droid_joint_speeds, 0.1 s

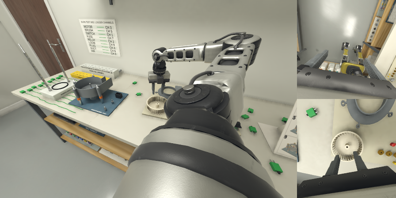R joints 64 113 -77 101 -82 78 48, 236 -579 136, 0 1 -100, -86 -51 0, 42. L joints 156 40 -110 104 -37 103 -119, 299 164 442, 0 0 -100, 0 -100 0, 110. Torso joints 402. Base. Head -66 38. Camera 75 -79 488, 32 -72 -61, -91 -41 0

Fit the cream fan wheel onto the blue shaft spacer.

[-0.14, -0.14, -0.32, -0.08, -0.06, -0.45, 0.01, 0.62, 0.00, -0.01, 0.00, 0.00, 0.00, 0.00, 0.00, 0.00, 0.000, 0.000, 0.000, 0.00, 0.00, 0.00]
